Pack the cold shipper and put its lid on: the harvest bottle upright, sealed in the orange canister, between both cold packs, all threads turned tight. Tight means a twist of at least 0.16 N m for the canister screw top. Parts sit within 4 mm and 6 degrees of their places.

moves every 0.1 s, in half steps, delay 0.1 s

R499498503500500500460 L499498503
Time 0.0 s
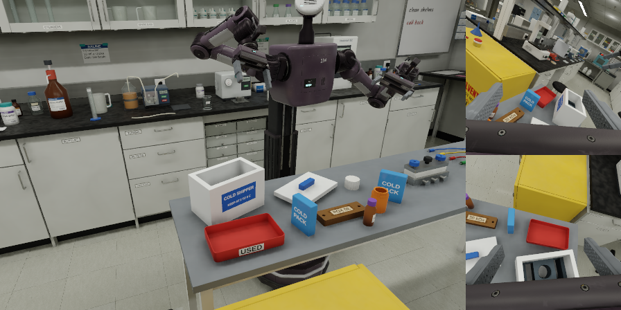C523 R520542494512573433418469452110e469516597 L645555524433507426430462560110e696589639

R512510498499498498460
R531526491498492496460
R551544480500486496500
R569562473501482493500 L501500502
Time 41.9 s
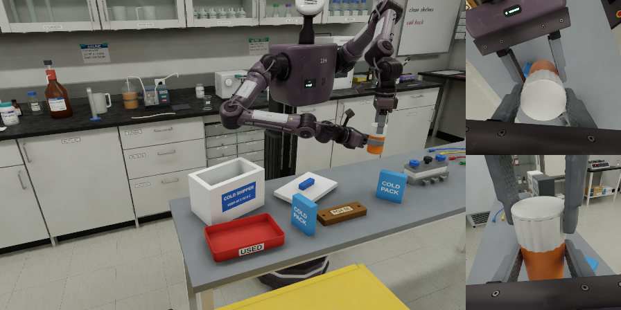C523 R639601513597522509510499400055e499576530 L637591513500600500534500594057e660489583

L498498505502546499500
L498498505503544501500
L501498506502528499500
hold
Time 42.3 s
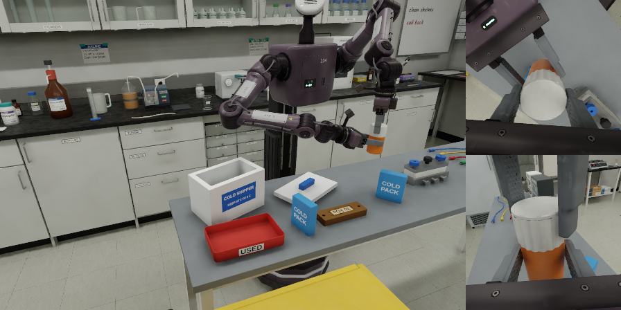C523 R639601513597522510510499401055e499576530 L637591513501600500557500582057e657487583

hold
R500498504498498501526
hold
hold
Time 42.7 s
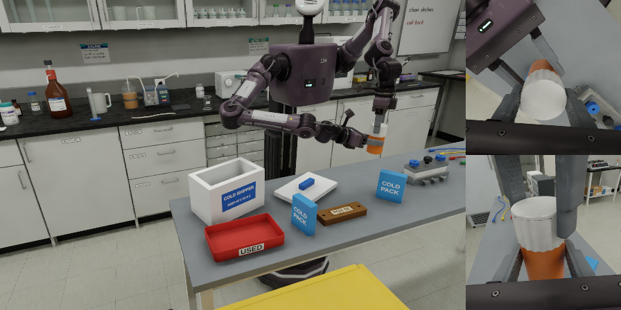C523 R639601513597523510511499401055e499575530 L637591513501600500558500582056e657487584

hold
hold
R501500502500498500500 L501498502
hold
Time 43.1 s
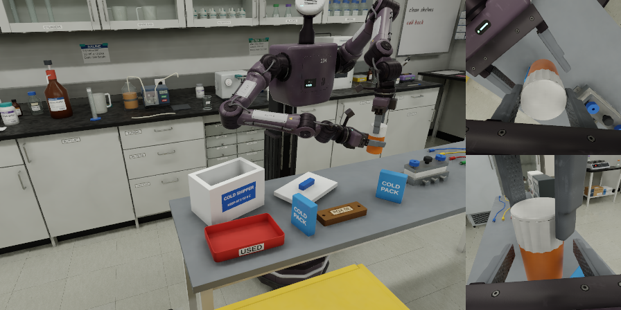C523 R639601513597522511511499401081e499575530 L637591513501600500558499581056e657487583

hold
hold
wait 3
R496498505 L503496505
R474496502 L502488517
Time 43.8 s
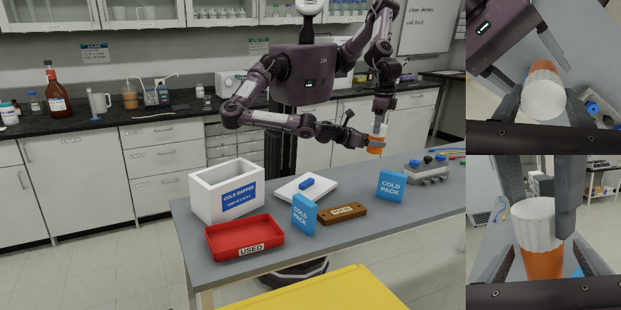C523 R638601513597522511512499401081e499575530 L637591513501600500558499581056e657487583

R451494496 L500476531
R434490487499504503500 L500464547
R431488475499512507500 L500460556
R437486461500526513500 L502466546
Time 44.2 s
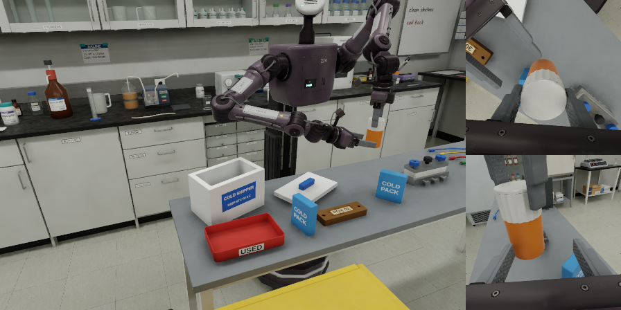C523 R627600510597524509509499400081e491570533 L637586520501600500558499581056e659483589

R445486445501540520500 L503476532
R449488436503546523500 L502488517
R452486433504546525500 L501496506
R451486431507548526500
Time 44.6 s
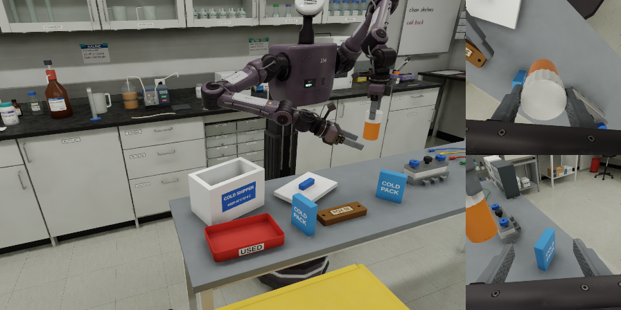C523 R613597496588541477475500403081e481556538 L637582526501600500558499581056e661480595

R449484432508548525500
R448482435511548521500
R445482434514550522500
R447484433516550521500
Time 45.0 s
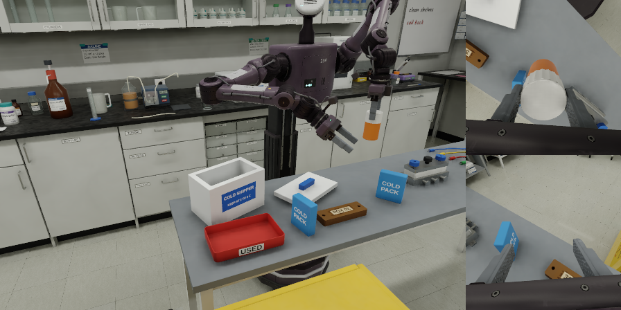C523 R601594481566558453441501419081e482554536 L637582526501600500558499581056e661480595

R451484435516548519500
R459486451515538515500
R472488467510526511500
R486494487505514506500
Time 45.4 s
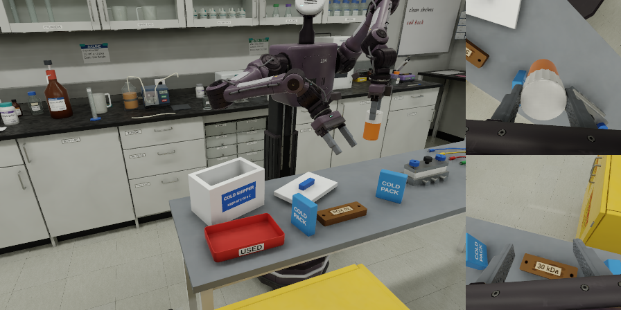C523 R591591469544569443420501439081e490557528 L637582526501600500558499581056e661480595

hold
R500498504
hold
hold
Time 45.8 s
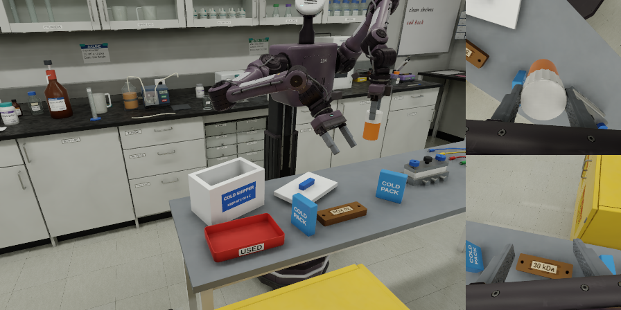C523 R591590468542570443419501441081e491557528 L637582526501600500558499581056e661479595

hold
R502498504
hold
B500499499
hold
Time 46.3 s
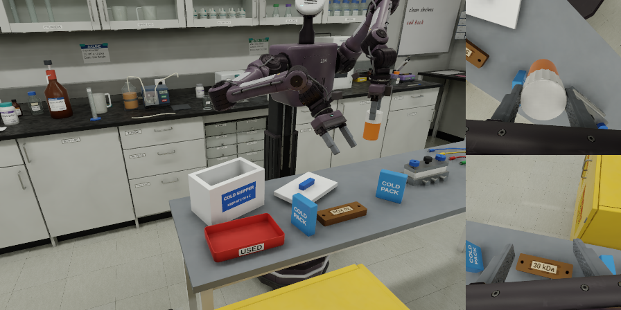C523 R591590468542570443419500441081e491557528 L637582526501600500558499581056e661479595

B499498499
B499498499
B499497499
B499497499
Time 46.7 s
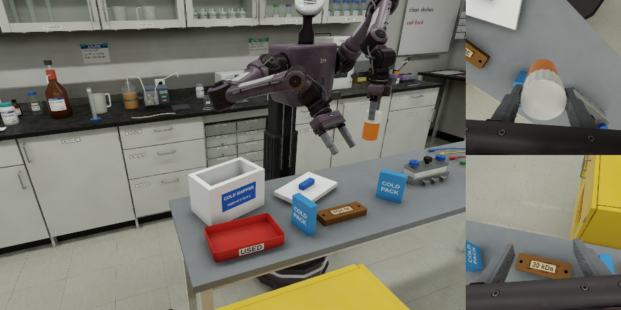C523 R589590468542570443419501441081e490557528 L636582526501600500558499581056e660479595

B499497498
B499497498
B498497498
B498497498
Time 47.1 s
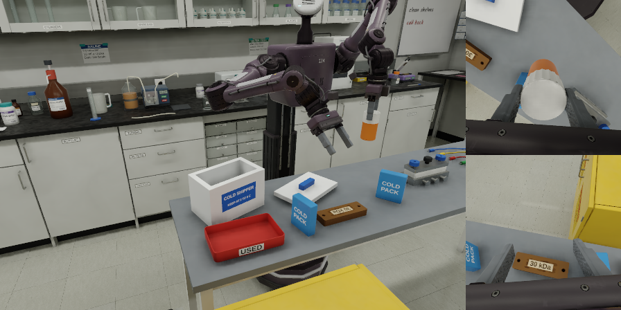C523 R587591468542570442419501442081e488557528 L634582525501600500559499581056e659479594

B498496498
B499496498
B499496498
B498496497
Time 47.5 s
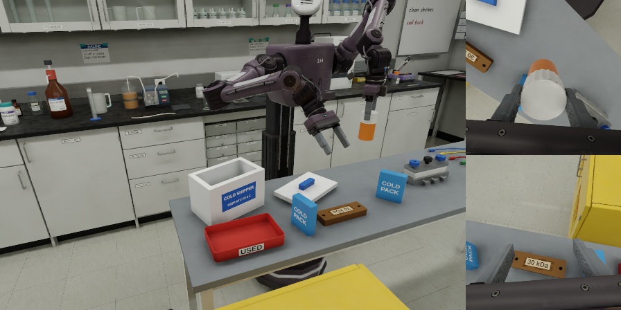C523 R584590468541570442418501442081e485557529 L632582525501600500559499580056e657479593

B498495497
B498495497
B498495498
B498495498
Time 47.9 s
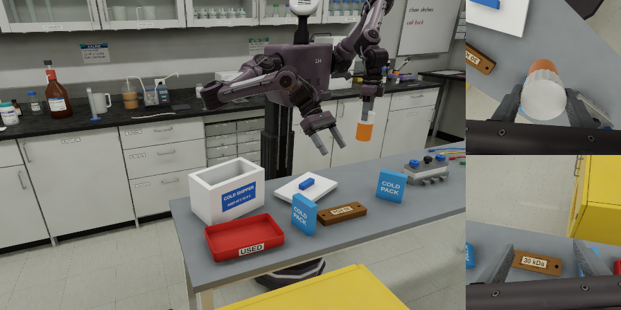C523 R581590468541570442418501443081e482557529 L628582524501600500560499580056e654479593

B498495497
B498495497
B498495497
B498495497
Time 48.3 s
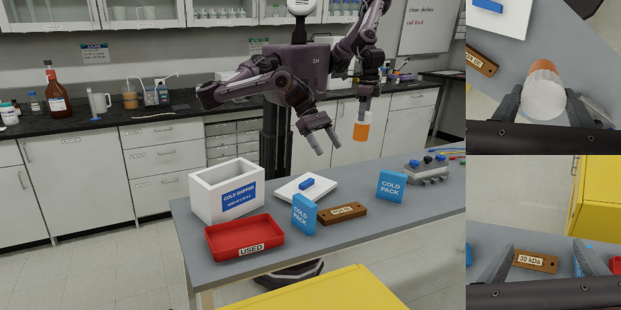C523 R578591467540570442418500443081e480557530 L626582523501600500561499579056e652479592

B498495497
B498495497
B498496497
B498496498
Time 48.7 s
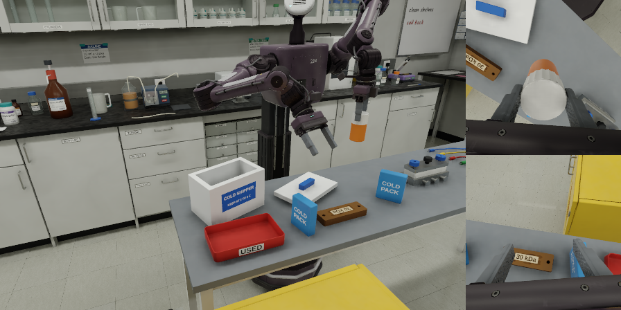C523 R573590467540570441417501444081e476557531 L622582523501600500561499579056e649479591

B498495498
B498495498
B499496497
B499496497
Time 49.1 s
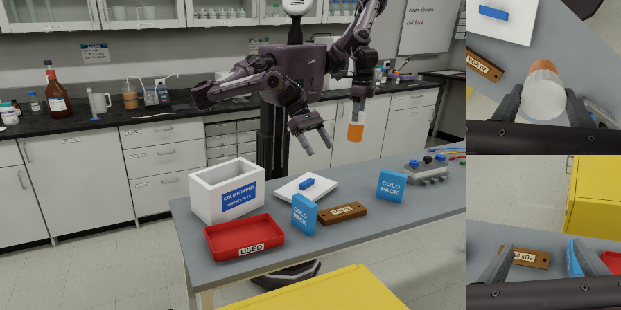C523 R570590467540570441417501445081e473557531 L619582522501600500562499578056e646479590

B499496498
B498497499
B498497498
B499497498
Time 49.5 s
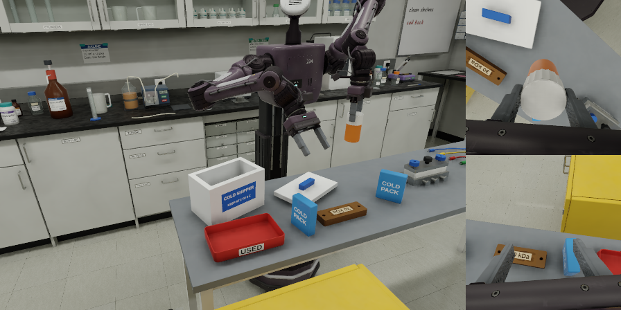C523 R567591467539570441416501445081e471557532 L617582522501600500563499578056e645479590

B499498499
B499498499
B499498499
B500498499
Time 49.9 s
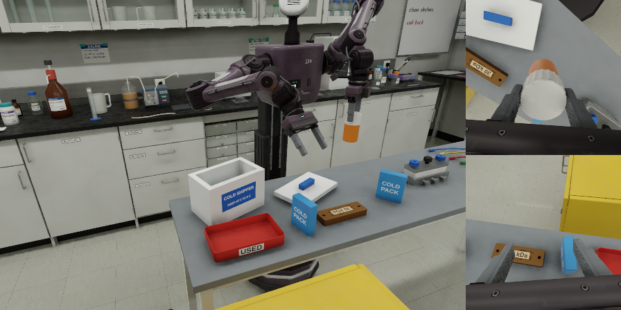C523 R566590467539570440416500446081e469557532 L615582522501600500563499578056e643479590

hold
B500499499
hold
hold
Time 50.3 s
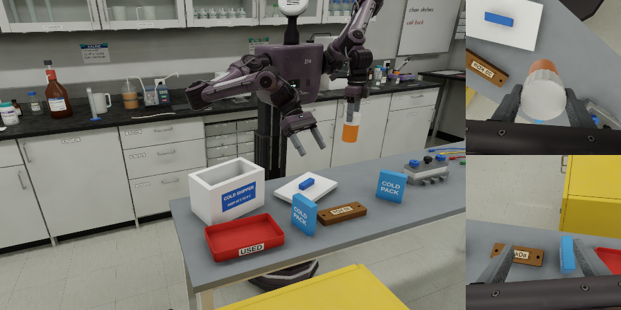C523 R565591467539570440416501446081e469557532 L614582521501600500563499578056e643479589

B498496498
B496490494
B493482490
L492496502500500500500 B489475486
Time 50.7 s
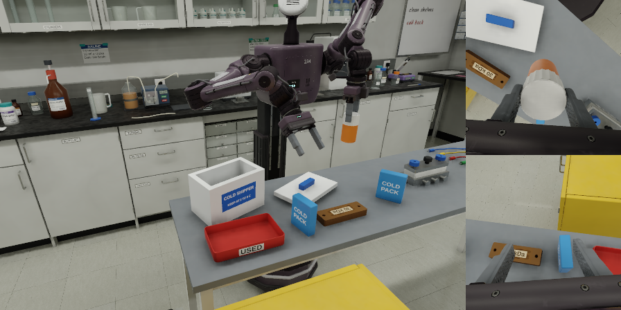C523 R561590467538570440415500447081e463557534 L611582521501600500564499577056e638479588

L492496502 B486467482
B484461478
B482456475
B479452473
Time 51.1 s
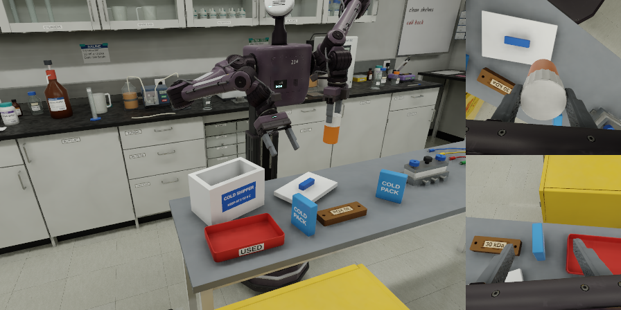C523 R534590467534570438412500452081e439557541 L588582518501600500568499573056e618479583

B478449471
B477446469
B476444467
B475443467
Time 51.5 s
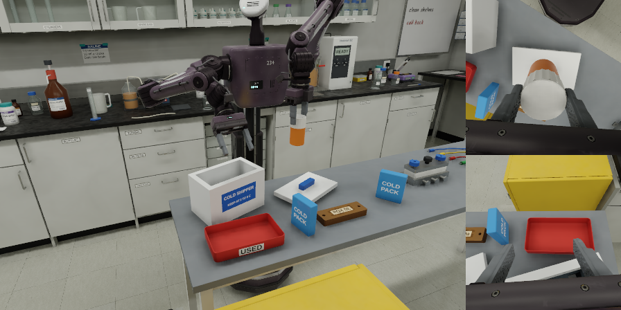C523 R500590470529570435409500459081e415557550 L557582517501600500574499567056e596479580

B476444468
B477446469
B478448470
B479452472
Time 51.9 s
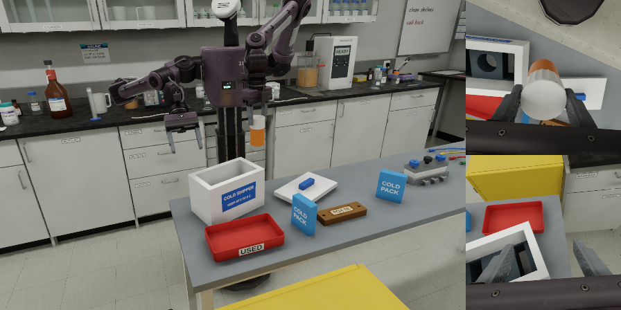C523 R457591478523570433405501469081e381557565 L519582519501600500580499560056e564479577

B481456475
B483461478
B486467481
B489474485
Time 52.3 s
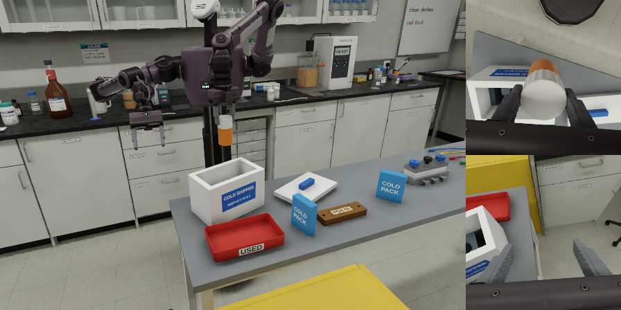C523 R422590488517570431403501477081e351557583 L487582524501600500585499552056e535479578

B493482489
B496489494
hold
hold
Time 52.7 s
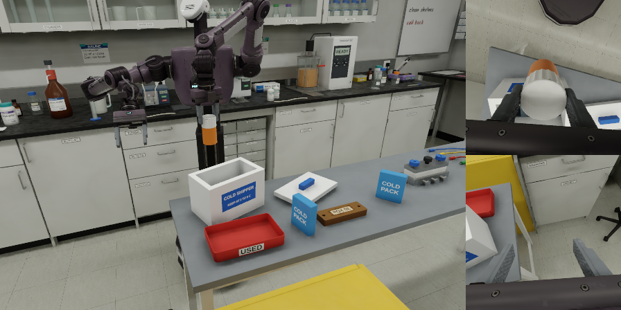C523 R410591492515570430402501480081e345557587 L476582525501600500587499550056e528480578

hold
hold
hold
hold
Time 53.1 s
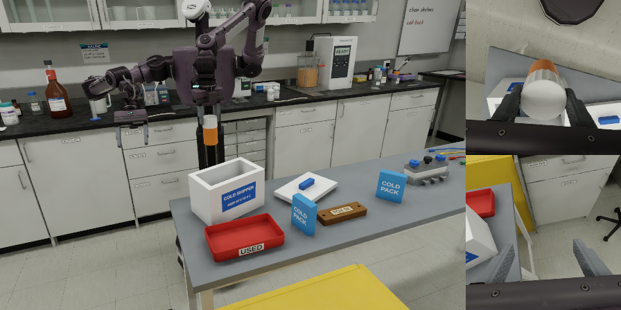C523 R412590492515570430402500480081e345557587 L478582525501600500587499550056e528480578

hold
hold
hold
hold
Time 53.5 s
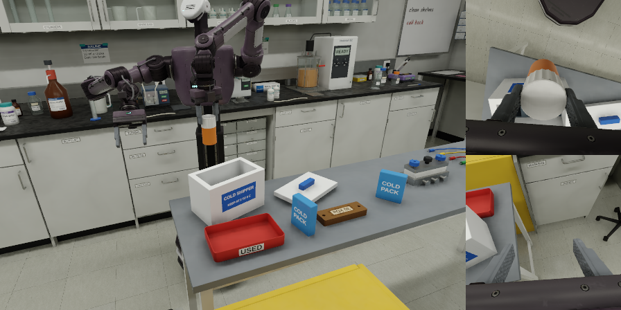C523 R411591492515570430402501480081e345557587 L477582525501600500587499550056e528480578

hold
hold
L504500495500482500500
L510502484500460500500
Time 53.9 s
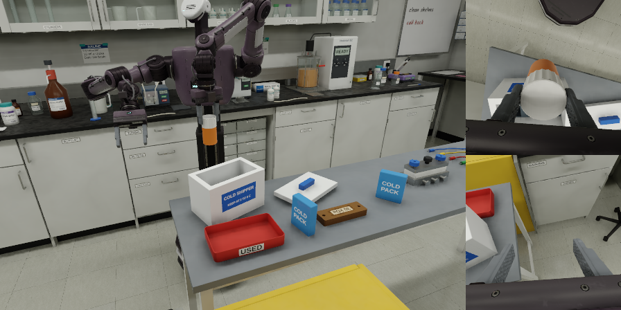C523 R411590492515570430402501480081e345557587 L477582525501600500587499550056e528480578

L516506474498442501500
L519506468498430501500e516534462
L520508465498422501500e516540458
L520508465500420500500
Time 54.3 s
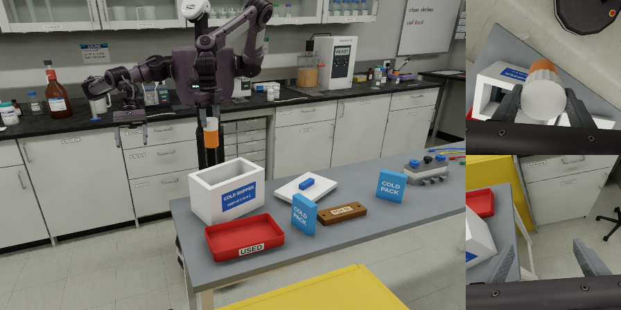C523 R411591492515570430402500480081e345557587 L480583519501600500553500585056e532486571

L518508466500420500500
L516506467498420501500
L518508466498420501500
L520508465498420501500
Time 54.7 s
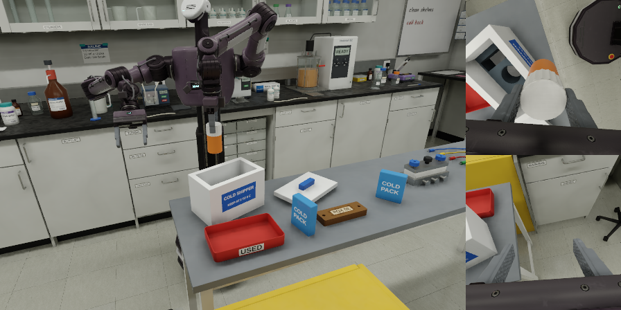C523 R411591492515570430402501480081e345557587 L483586510500600500494500600056e533493565

L520508465500420500500
L520508465500420500500
L520508465498420501500
L520506465498420501500
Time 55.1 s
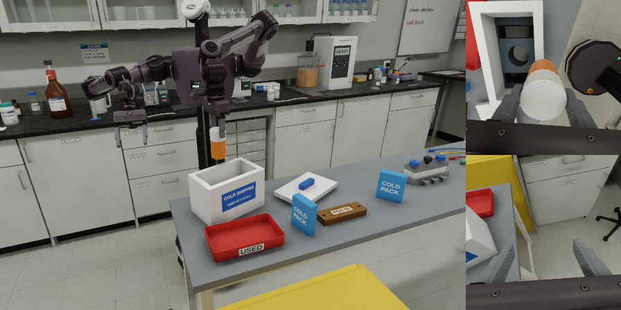C523 R411591492515570430402500480081e345557587 L487588501500600500437500578056e533500560

L518506466500420500500
L518508466500420500500e477526482
L518508466498422501500
L518506470498428501500
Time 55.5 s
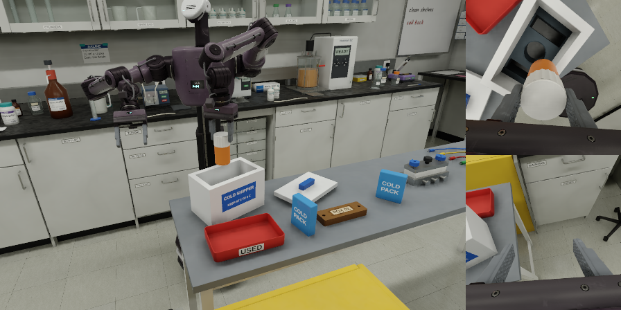C523 R411591492515570430402500480081e345557587 L491590494500600500406500534056e531504557

L515504477500442500500
L512504485500460500500
L506500495499480498500
hold
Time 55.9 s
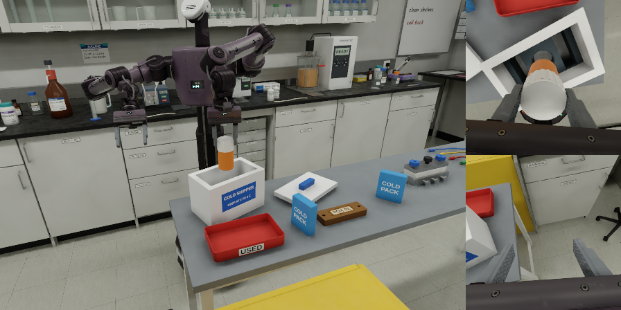C523 R411591492515570430402500480081e345557587 L494592488500600500401500488056e529509554

hold
L503498505500500500500
hold
L504504503
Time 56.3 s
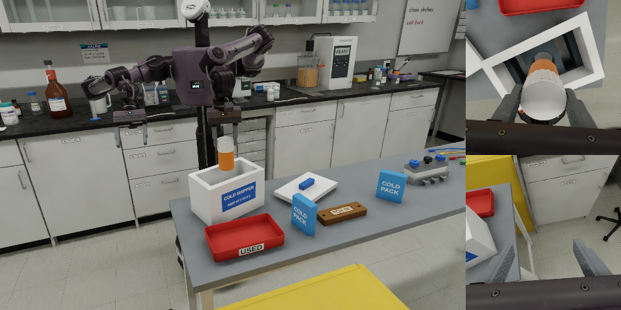C523 R411590492515570430402501480081e345557587 L494591487500600500401500487056e529509554

L502532504501500502500
L500562504
L502574504501500502500
L502572504
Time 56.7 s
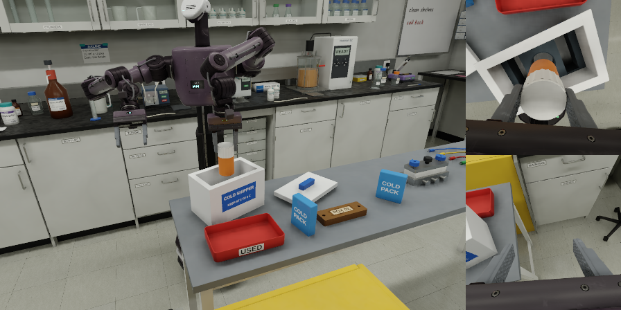C523 R411590492515570430402501480081e345557587 L493601487500600501401500487056e530516552

L502556504
L502542504
L502538504
L500544504
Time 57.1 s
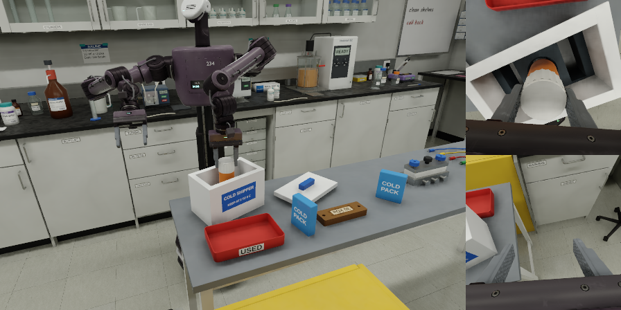C523 R411590492515570430402500480081e344557588 L494613487499600501401499487056e530522550

L503550505
L502552504
L502544504
L502530504
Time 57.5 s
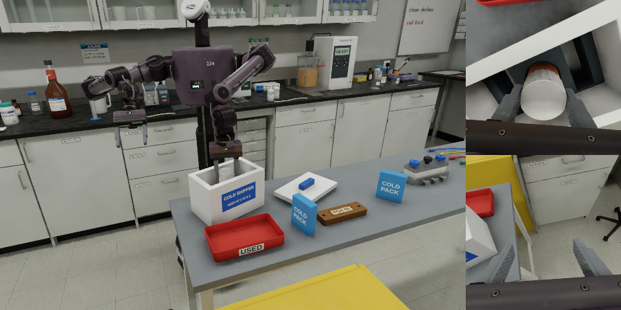C523 R411591492515570430402501480081e345557587 L493623487499600501401500487056e529527549

L502518504
L502510504
L504504503
hold
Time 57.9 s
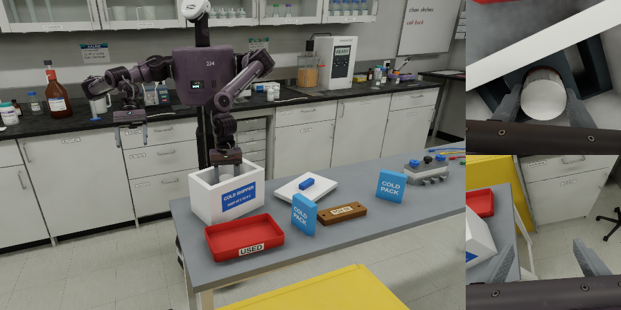C523 R411590492515570430402501480081e345557588 L493629487499600501401499487056e529530548

hold
L502500504500498500512
hold
L502500504500500500500
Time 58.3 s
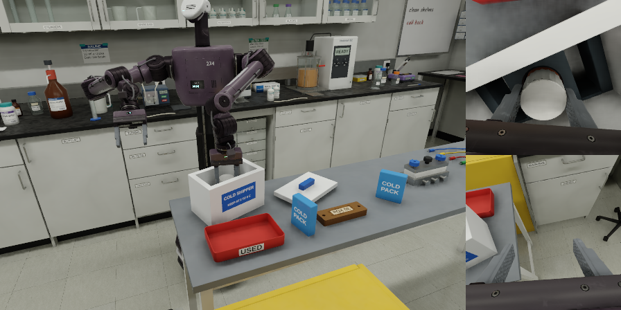C523 R411591492515570430402501480081e345557587 L493629487499600501401499486056e529531548

hold
L502496504
L502476504
L504452503
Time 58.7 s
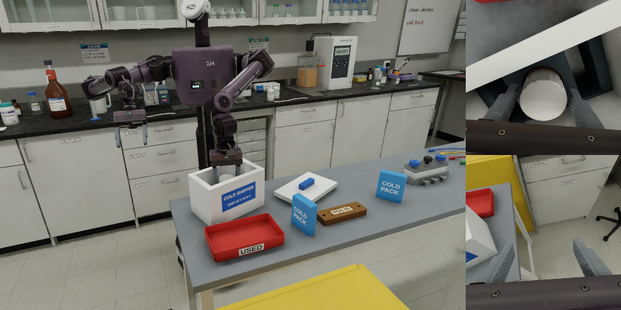C523 R411591492515570430402501480081e345557587 L493628487499600501401500486068e529530549

L505434504
L508430503498500501488
L529444492494496497500
L555464480487492493500e518474509
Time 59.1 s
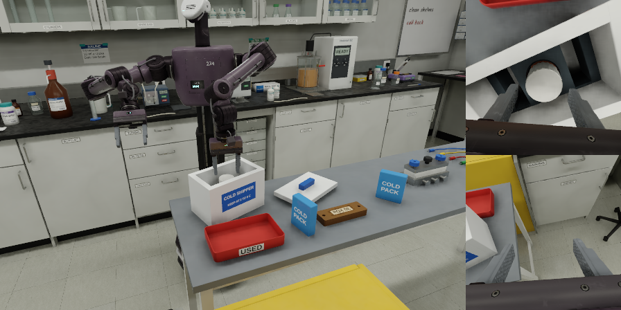C523 R411590492515570430402501480081e345557587 L495615487499600499401499486068e532522550

L576480469481488490500
L592490464475486486500
L597498461471484488500e552508509
L599500460469484489500e555516510
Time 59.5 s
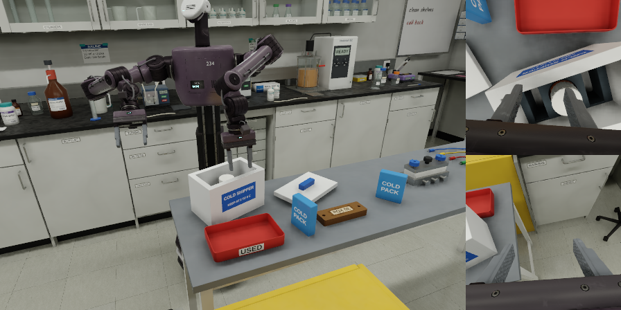C523 R411591492515570430402501480081e345557587 L512611479509598484403505476056e542519553

L600504459471484488500
L600508459471484488500
L598510458469486492500e548530511
L596514459469486492500e554548513
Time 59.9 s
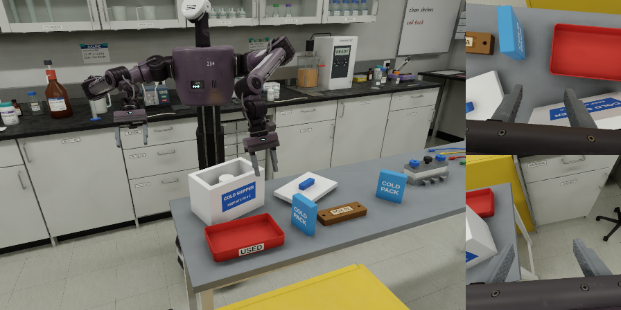C523 R411590492515570430402501480081e345557588 L533613469520591465407506463056e554523556

L592518459469486492500e541548510
L582524462469488493500e526536507
L555524471475490495500e511532499
L531522482482494496500e506532499
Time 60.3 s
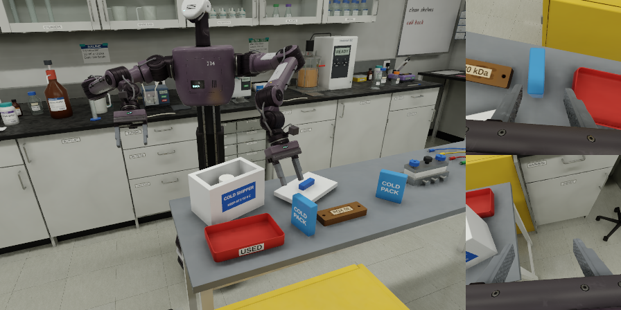C523 R411590492515570430402500480081e344557588 L552618460529580448412501453056e561531558

L510514493
L503502501497498499500
hold
hold
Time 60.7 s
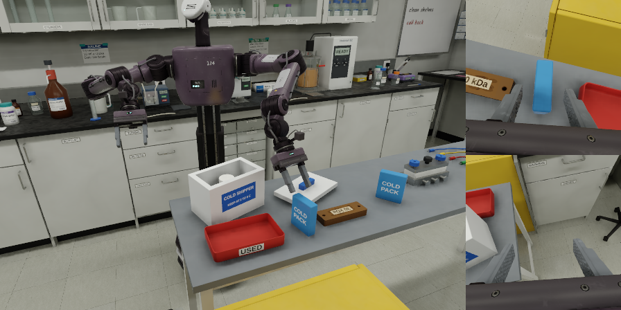C523 R411590492515570430402500480081e344557588 L555620458531577444413500451056e562533559

hold
hold
L499498503
L498498501
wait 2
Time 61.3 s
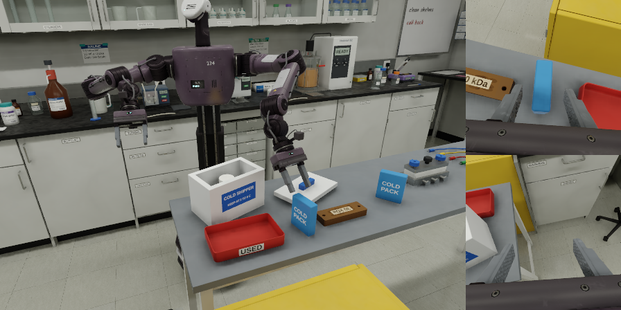C523 R411590492515570430402500480081e344557588 L554620458531577444413500451056e562533558

hold
L507514492
L515530481
L517538476
L517536476
